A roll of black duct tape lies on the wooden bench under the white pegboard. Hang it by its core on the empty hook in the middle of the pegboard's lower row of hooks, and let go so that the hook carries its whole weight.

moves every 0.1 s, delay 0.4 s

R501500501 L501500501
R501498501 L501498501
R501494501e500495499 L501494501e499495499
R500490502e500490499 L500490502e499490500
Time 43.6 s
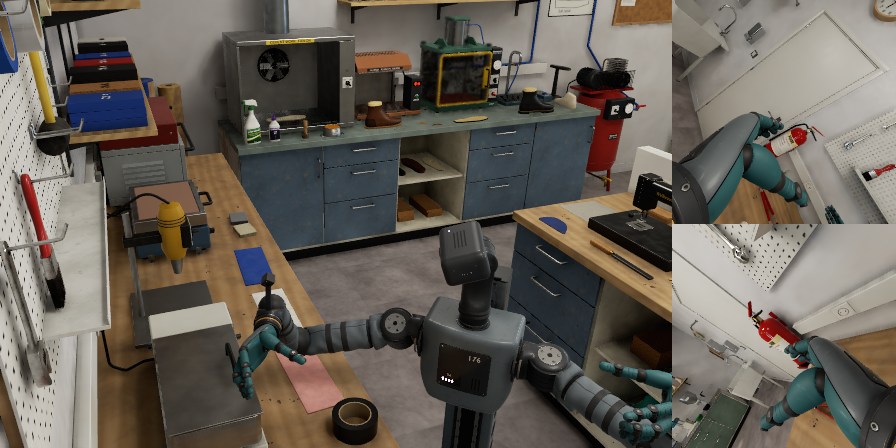C525 R470689484556507418417505444096t515488623i521606624m504606625r487607622l472604602e475739576 L612662437401493510510494599096t515512623i521394624m504394625r487393622l472396602e662729475

R500485502e500485499 L500485502e500486500
R501480501e500482498 L501480501e499481499
R501476501e500478496 L501476501e498477498
R501474501e499476496 L500474501e498475499
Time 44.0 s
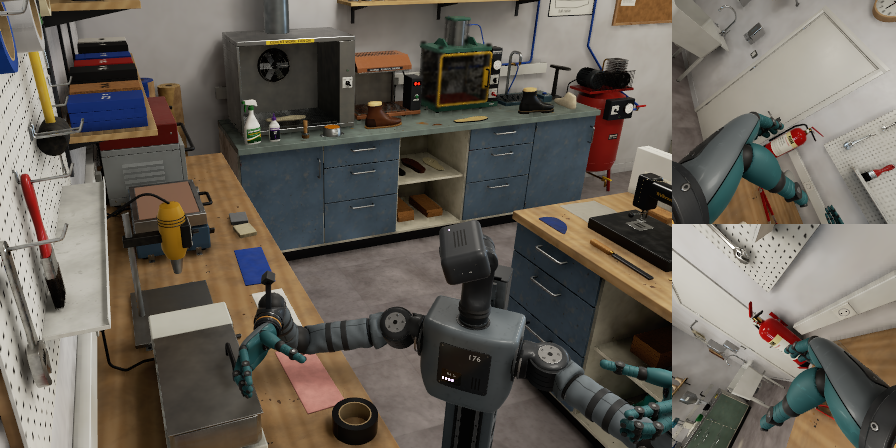C525 R470687483556507418417505444096t515488623i521606624m504606625r487607622l472604602e475738576 L612660437401493510510494599096t515512623i521394624m504394625r487393622l472396602e662728475

R500479501e500480498 L500478501e499479499
R500479502e500480498 L501480501e499480499
R501479501e500480498 L501479502e499480499
R501480501e500481499 L501481502e499481500
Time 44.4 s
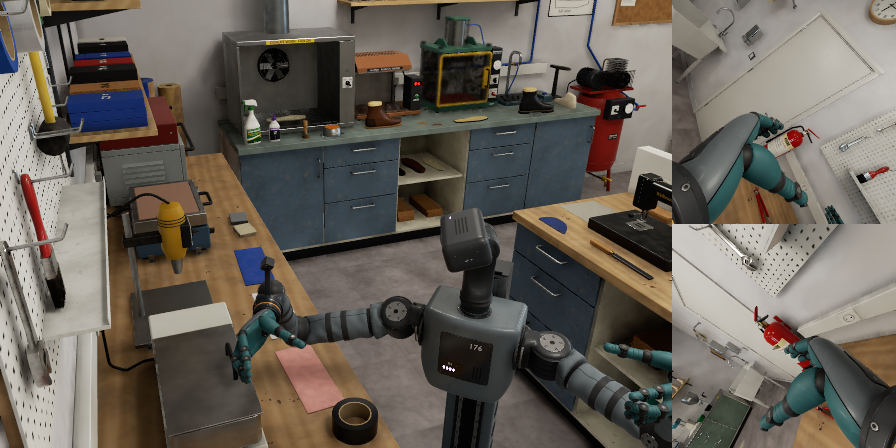C525 R470677484556507418417505444096t515488623i521606624m504606625r487607622l472604602e475730575 L612651437401493510510494599096t515512623i521394624m504394625r487393622l472396602e662720475

R500481502e500481499 L500480501e499481500
R501481502e500481499 L500480501e499481500
R501481501e500481499 L501481502e499482500
R501480501e500480498 L501481502e499481500
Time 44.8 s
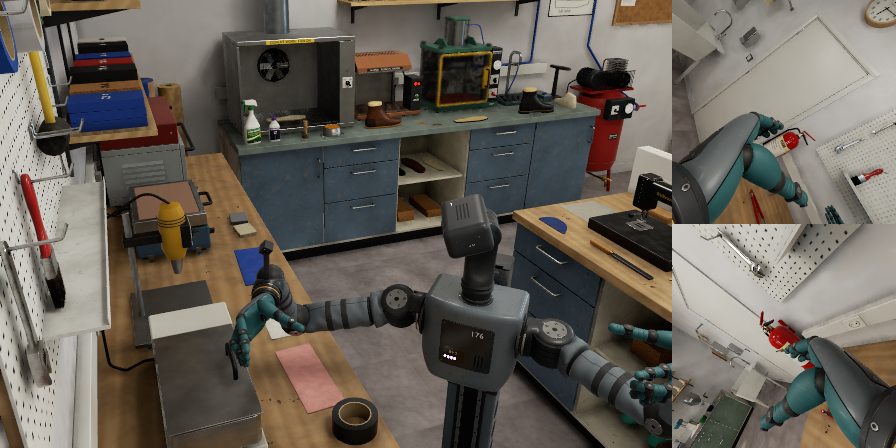C525 R470668483556507418417505444096t515488623i521606624m504606625r487607622l472604602e475720575 L612641437401493510510494599096t515512623i521394624m504394625r487393622l472396602e661710475

R500479502e500479498 L501479501e499480499
R500480502e500480499 L501480501e499480500
R501478501e500479498 L500479501e499479499
R501478501e500479498 L500478501e499479499
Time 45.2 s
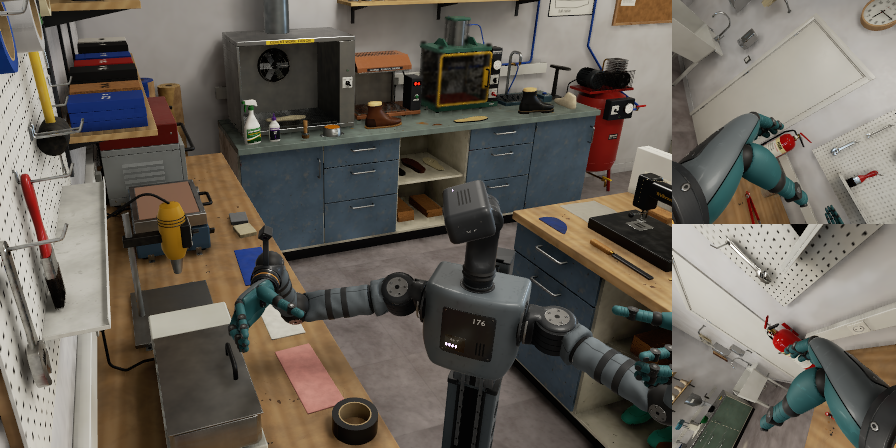C525 R470660483556507418417505444096t515488623i521606624m504606625r487607622l472604602e475712575 L612633437401493510510494599096t515512623i521394624m504394625r487393622l472396602e662702475

R501479501e500480499 L501479501e499480500
R501480502e500480499 L501480502e500480500
R501480502e500480499 L501480502e499480500
R500478502e500479498 L501478502e499479499
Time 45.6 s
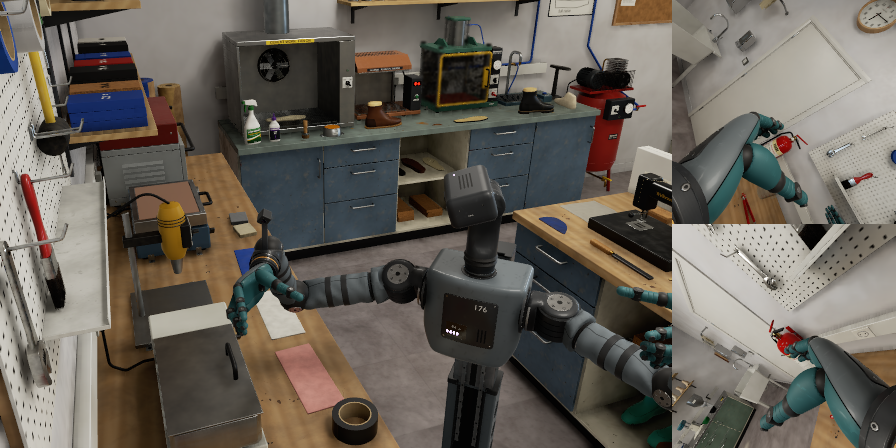C525 R470650483556507418417505444096t515488623i521606624m504606625r487607622l472604602e475702575 L612624437401493510510494599096t515512623i521394624m504394625r487393622l472396602e662692475

R500479501e500480498 L500479501e499480499
R501481501e500481498 L500481501e499481500
R501485501e501484501 L501485501e500485500
R501489502e501488501 L501489502e500489501
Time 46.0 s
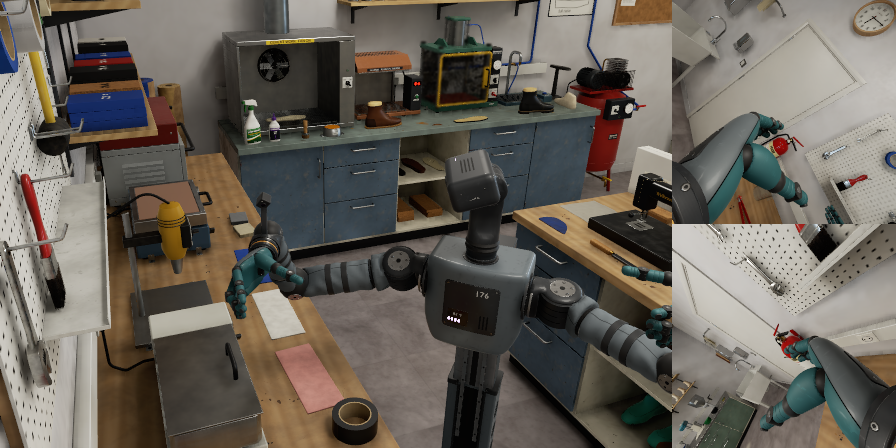C525 R470641484556507418417505444096t515488623i521606624m504606625r487607622l472604602e475693575 L612615437401493510510494599096t515512623i521394624m504394625r487393622l472396602e662683475

R501494502e500493500 L501494502
hold
hold
hold
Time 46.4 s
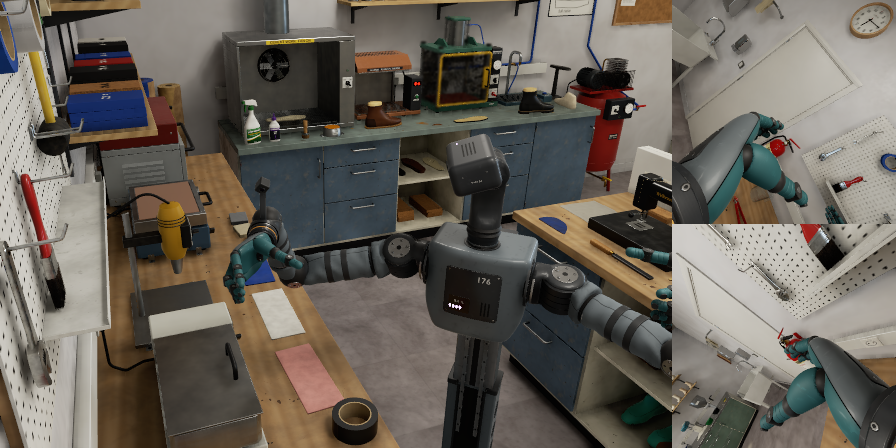C525 R470634483556507418417505444096t515488623i521606624m504606625r487607622l472604602e475685576 L612607437401493510510494599096t515512623i521394624m504394625r487393622l472396602e662675475

hold
R501501502500500499500
R500507503499499493500
R499513505499498487500
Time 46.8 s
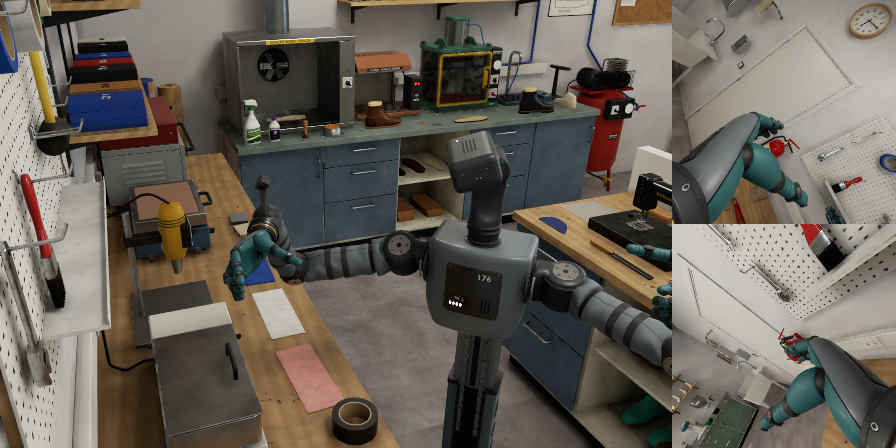C525 R470633483556507418417505444096t515488623i521606624m504606625r487607622l472604602e475683576 L612606437401493510510494599096t515512623i521394624m504394625r487393622l472396602e662674475

R499520507500498480500
R499525508500498475500
R500529509501497471500e510527504
R501530509503497468500
R503531510505498466500
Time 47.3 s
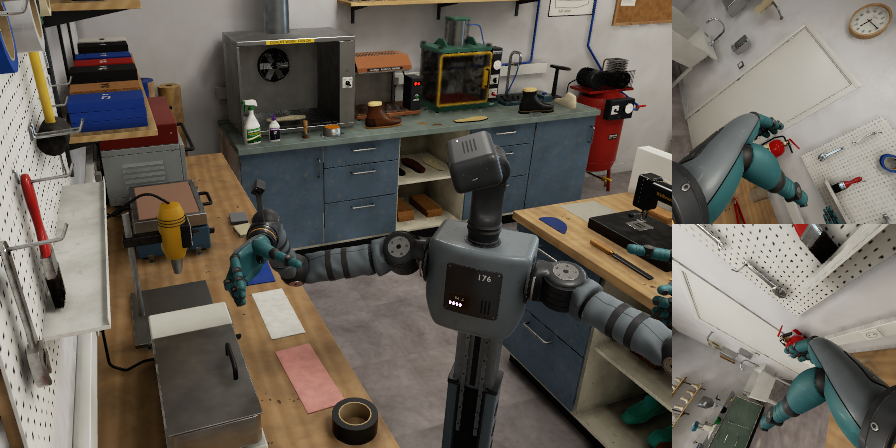C525 R470636484558501418419513443096t515488623i521606624m504606625r487607622l472604602e476686578 L612606437401493510510494599096t515512623i521394624m504394625r487393622l472396602e662674475

R505530510506499467500
R507529510507499468500
R508528511508500468500
R509528511509501468500
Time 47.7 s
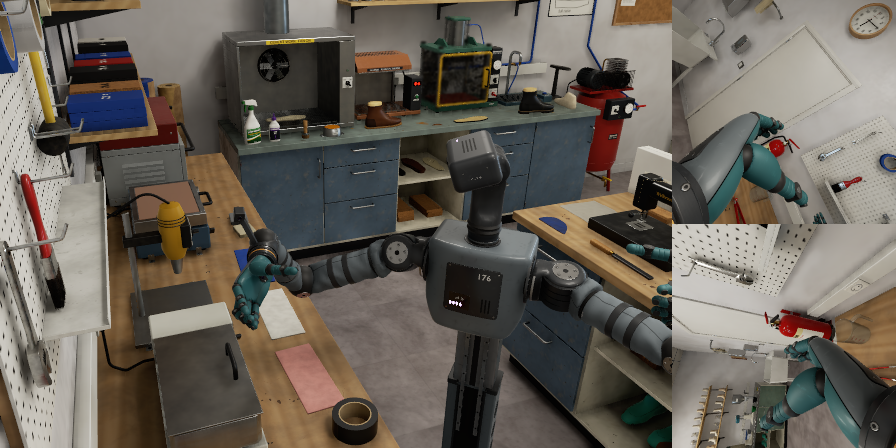C525 R469647488556477420434546441096t515488623i521606624m504606625r487607622l472604602e480697582 L612606437401493510510494599096t515512623i521394624m504394625r487393622l472396602e662674475

R510527511510501468500
R511526511511502468500
R512525511512503468500t500502501i500498501m500497500r500497500l500498501
R512524512513503469500t500508501i500492501m500492500r500492500l500494503
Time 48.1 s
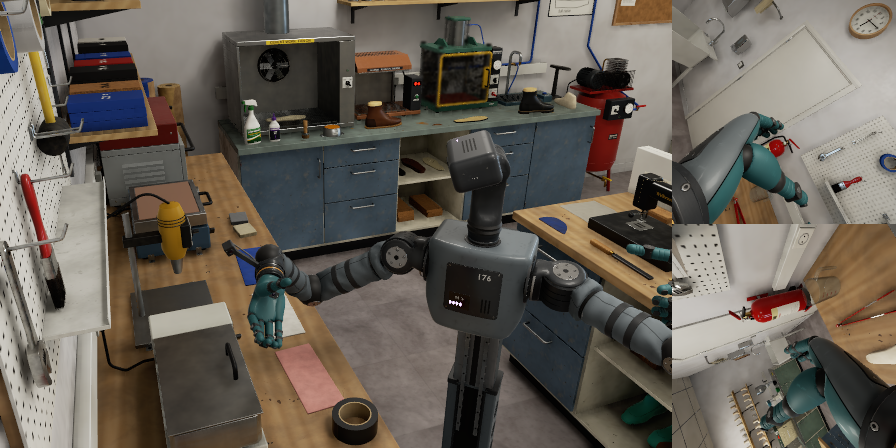C525 R471660492540460417466578447096t515488623i521606624m504606625r487607622l472604602e486706587 L612606437401493510510494599096t515512623i521394624m504394625r487393622l472396602e662674475

R513523513513504469500t500511501i500489501m500488500r500488500l500492504
R514524513513505469500t500512500i500488500m500488500r500488500
R515523513514506470500t500512500i500489500m500488500r500488500l501495502
R515522513514506470500t500512500i500489500m500488500r500488500l501492503
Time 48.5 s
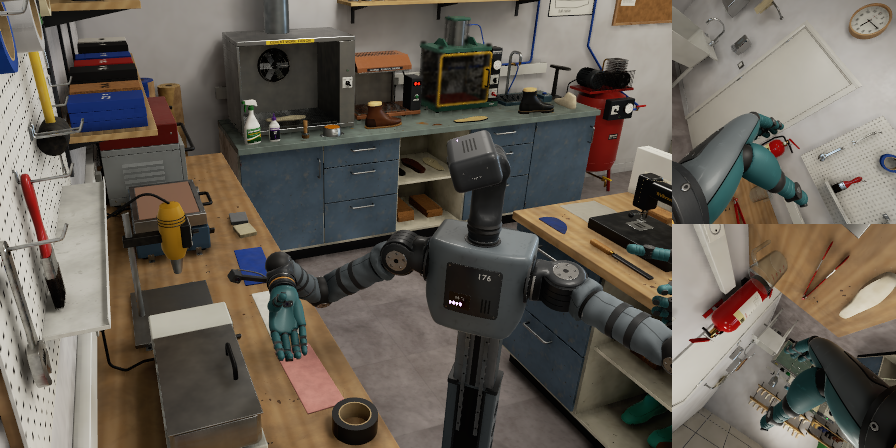C525 R475672496516460410507592461096t515488623i521605624m504606625r487606622l472604603e492710592 L612606437401493510510494599096t515512623i521394624m504394625r487393622l472396602e662674475

R515522513514507470500t500513500i500488500m500488500r500488500l500488503
R516523514514508470500t500506500i500499500m500499500r500495500
R516523515514509471500t501515498i500494499m500498499r500496500l500492500
R516522515514510471500t500502500i500497500m500496500l500498500
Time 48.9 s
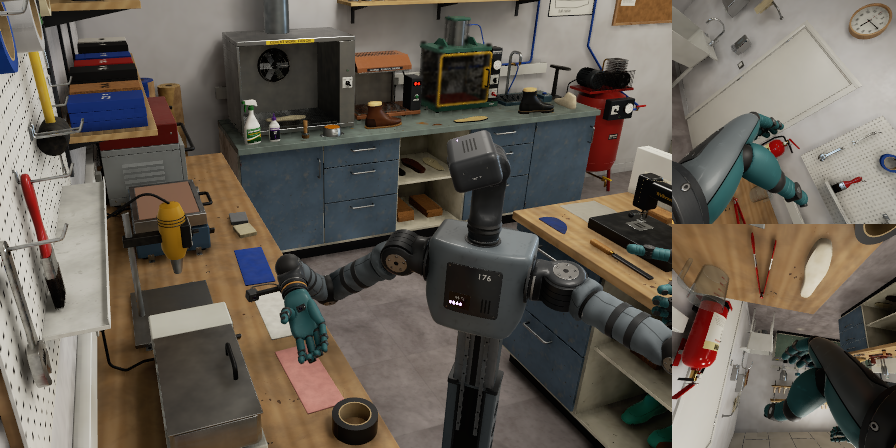C525 R480683501494477403547585476072t515503624i521590625m504590625r488590622l472595607e496712598 L612606437401493510510494599096t515512623i521394624m504394625r487393622l472396602e662674475

R516522515514510471500t500506500i500494500m500495500l500498500
R517523516514511471500t501516497i500489499m500492499l500499500
R517524517513512471500t500497500i500501500m500499500
R516524518512513471500i500504500
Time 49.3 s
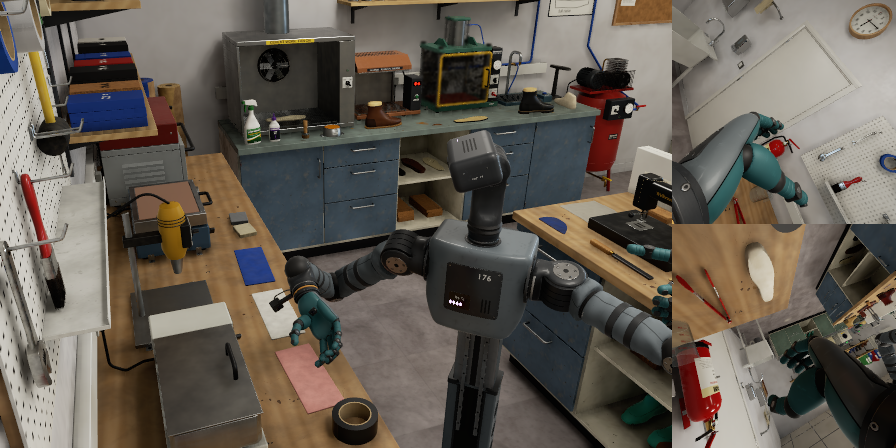C525 R486694506477504403578560484051t515516624i521581625m504583625r488580622l472582610e501713603 L612606437401493510510494599096t515512623i521394624m504394625r487393622l472396602e662674475

R516524519511513471500
R515525520511514471500
R515526521510515471500
R514527522509516472500
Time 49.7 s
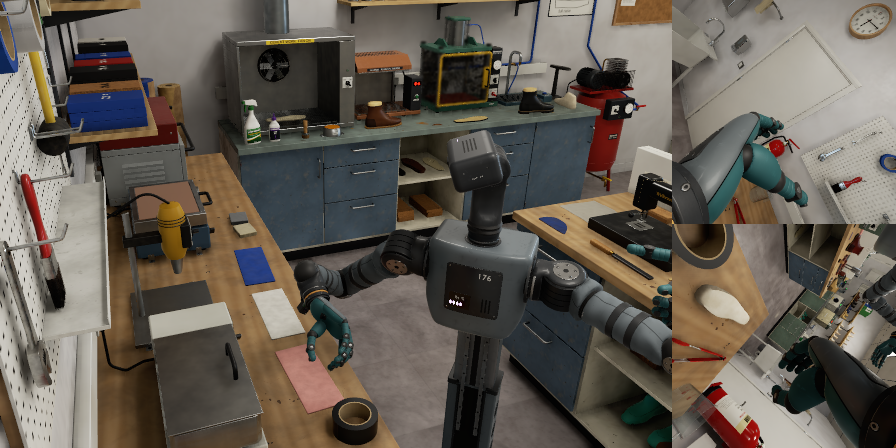C525 R493705513469535412594525477031t516528623i521572625m504575625r488579622l472580609e507714609 L612606437401493510510494599096t515512623i521394624m504394625r487393622l472396602e662674475

R513528523508516472500
R513530524507517472500
R513531525506518472500
R511531527504518473500
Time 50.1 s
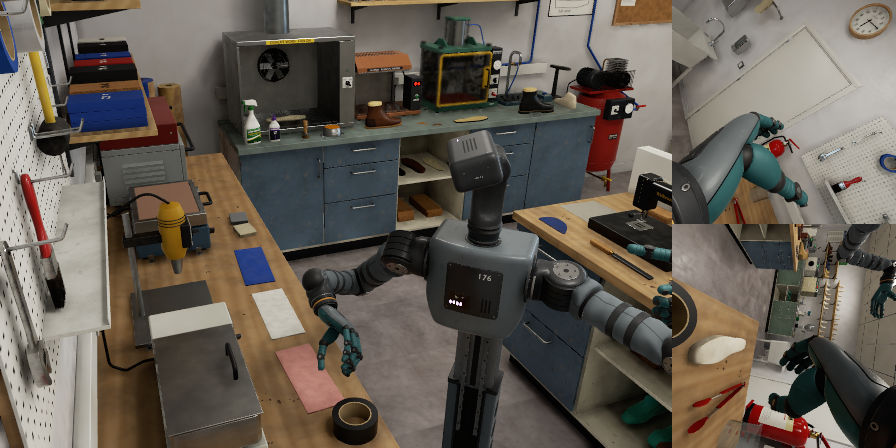C525 R500718522474561426590488458046t515516624i521578625m504577625r488579622l472580609e520716616 L612606437401493510510494599096t515512623i521394624m504394625r487393622l472396602e662674475

R510531527503517474500e545495502
R509529526502516476500
R507526524501515479500
R505522520501513484500
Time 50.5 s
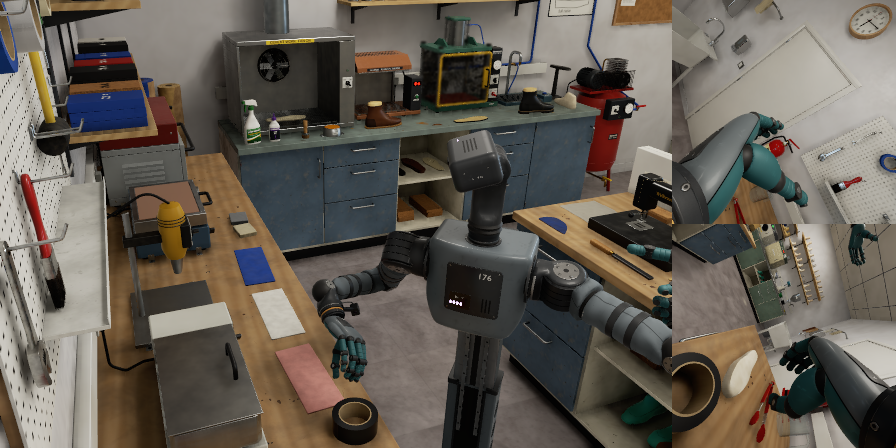C525 R507731533486577438564459435046t515516624i521578625m504577625r488579622l472580609e540715621 L612606437401493510510494599096t515512623i521394624m504394625r487393622l472396602e662674475

R504518516500510488500
R503513513500507491500
R502510510500505493500e505495502
R501505506500503496500e501495503
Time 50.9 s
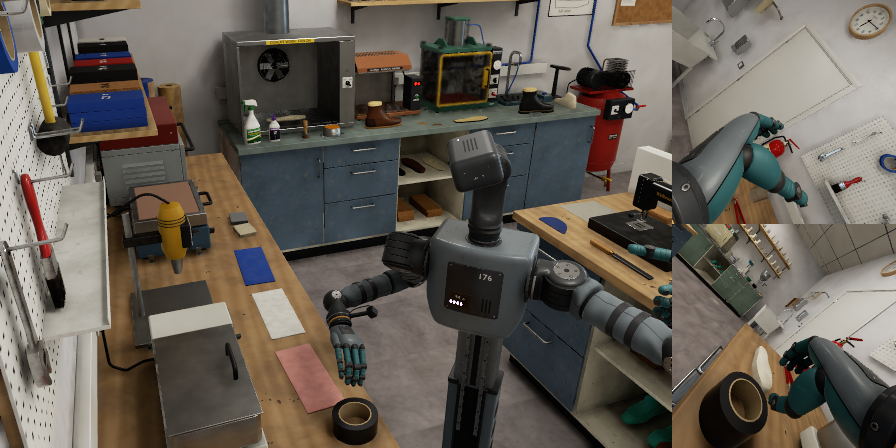C525 R512744544500581442527444422046t515516624i521578625m504577625r488579622l472580609e557713621 L612606437401493510510494599096t515512623i521394624m504394625r487393622l472396602e662674475

hold
R499500501
hold
hold
